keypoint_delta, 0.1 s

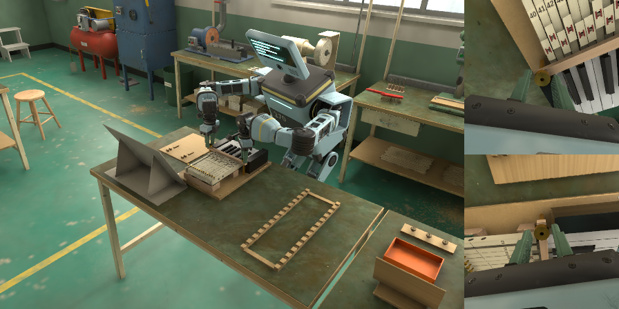R -103 915 1683, 0 100 0, 53 0 85, 35. L 73 916 1536, 0 100 0, -19 0 98, 36. Base. Camera 1032, 1 50 86, 100 -1 0

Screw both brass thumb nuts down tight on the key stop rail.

R500500500497500496503500505 L500500500499500505501500495 B500500500
